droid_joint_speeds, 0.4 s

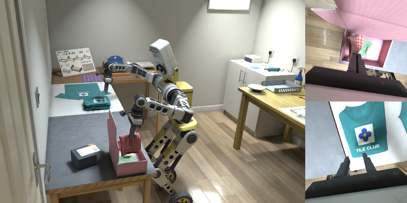R joints 101 66 -86 98 -87 97 32, 458 -351 161, 13 0 -99, 0 -100 0, 40. L joints 109 76 -86 79 -90 101 2, 447 511 207, 21 0 -98, -1 -100 0, 3. Torso joints 296. Base. Camera 765 1812 955, -29 -88 -38, -95 30 4

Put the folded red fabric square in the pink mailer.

[0.00, 0.00, 0.00, 0.00, 0.00, 0.00, 0.00, 0.64, -0.07, 0.04, -0.02, 0.04, 0.00, -0.09, 0.00, 1.00, 0.000, 0.000, 0.000, 0.000]
